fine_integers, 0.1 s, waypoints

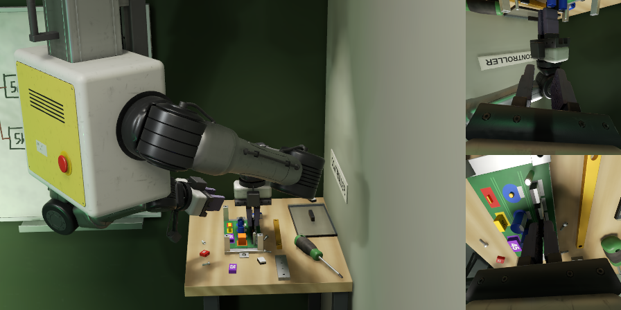R 488 103 49, 0 0 -100, 81 -58 0, 7. L 342 75 156, 93 10 -37, -2 98 21, 27. Base. Camera -624 -1296 884, 56 75 -34, 80 -61 -2
48834,10320,4859,27929,14292,7,690,34219,7502,15597,1211,19495,2199,2719,0,0,0

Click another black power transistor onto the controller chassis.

48831,10317,3732,28056,14141,-5,22,34280,7501,15593,1200,19583,2198,2719,-12,-2,1
